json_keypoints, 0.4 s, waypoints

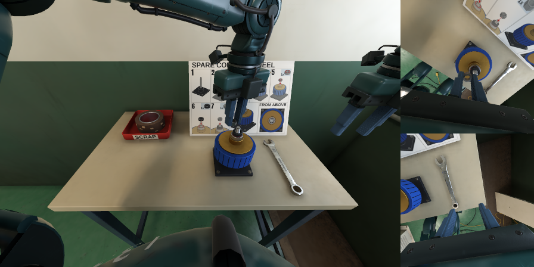R 407 -304 190, 0 0 -100, 14 -99 0, 53. L 416 -33 187, -1 0 -100, 53 -85 -1, 18. Base. Head 8 40. Camera 113 12 384, 76 11 -64, 14 -99 0
{"right": {"points": [407.4, -304.5, 310.0, 402.5, -268.4, 190.1, 412.5, -340.2, 189.9]}, "left": {"points": [416.9, -33.3, 306.5, 426.2, -49.3, 186.4, 405.7, -16.7, 186.7]}, "base": [0.0, 0.0, 0.000], "head": [0.142, 0.698]}

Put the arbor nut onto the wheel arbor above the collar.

{"right": {"points": [407.5, -304.6, 310.1, 402.5, -268.3, 190.2, 412.5, -340.1, 190.0]}, "left": {"points": [427.0, -49.7, 307.0, 440.3, -57.4, 186.9, 411.5, -42.3, 187.2]}}
